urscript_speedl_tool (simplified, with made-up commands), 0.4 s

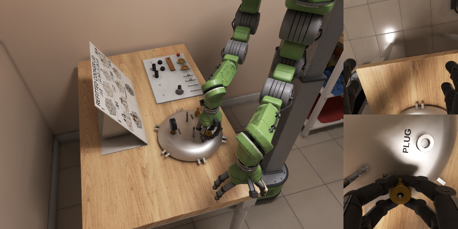R 134 889 738, 0 100 0, 93 1 38, 4, tips 19 -11 145, 18 10 145, -18 10 145, -18 -10 145. L 195 792 419, 0 100 1, -100 0 -7, 126, tips 18 74 147, 18 -74 147, -18 -74 147, -18 74 147. Base. Camera 1730, -2 72 70, 100 3 0

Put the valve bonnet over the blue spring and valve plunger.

right: speedl(in_tool([0.000, -0.002, -0.002, 0.00, 0.01, 2.16]), a=5)
right: rq_move(255)
right: set_thumb([0.000, 0.000, 0.000])
right: set_index([0.000, 0.000, 0.000])
right: set_middle([0.000, 0.000, 0.000])
right: set_ring([0.000, 0.000, 0.000])
left: speedl(in_tool([0.000, 0.000, 0.000, 0.00, 0.00, 0.00]), a=5)
left: rq_move(0)
left: set_thumb([0.000, 0.000, 0.000])
left: set_index([0.000, 0.000, 0.000])
left: set_middle([0.000, 0.000, 0.000])
left: set_ring([0.000, 0.000, 0.000])
set_base([0.000, 0.000, 0.000])
